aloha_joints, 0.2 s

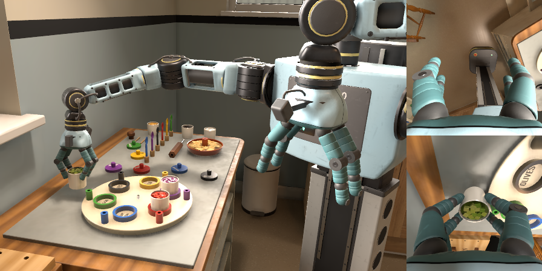R joints 95 81 -109 68 -78 72 36, 448 -585 92, 11 8 -99, -63 78 -1, 32, tips 19 -24 130, 19 25 131, -19 26 131, -19 -25 131. L joints 142 38 -119 106 -50 87 -33, 411 139 335, 0 0 -100, 0 -100 0, 112, tips 19 66 131, 19 -66 131, -19 -66 131, -19 66 131. Torso joints 669. Base. Camera 857 385 561, -65 -68 -33, -73 69 2
[2.480, 0.655, -2.071, 1.845, -0.879, 1.525, -0.581, 1.00, 0.019, 0.066, 0.131, 0.019, -0.066, 0.131, -0.019, -0.066, 0.131, -0.019, 0.066, 0.131, 1.663, 1.421, -1.897, 1.195, -1.362, 1.265, 0.621, 0.29, 0.019, -0.024, 0.130, 0.019, 0.025, 0.131, -0.019, 0.026, 0.131, -0.019, -0.025, 0.131, 0.669, 0.000, 0.000, 0.000]

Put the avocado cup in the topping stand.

[2.480, 0.656, -2.071, 1.846, -0.880, 1.524, -0.581, 1.00, 0.019, 0.066, 0.131, 0.019, -0.066, 0.131, -0.019, -0.066, 0.131, -0.019, 0.066, 0.131, 1.695, 1.559, -1.864, 1.382, -1.411, 1.340, 0.447, 0.16, 0.018, -0.015, 0.128, 0.019, 0.009, 0.126, -0.019, 0.010, 0.126, -0.019, -0.010, 0.126, 0.669, 0.000, 0.000, 0.000]
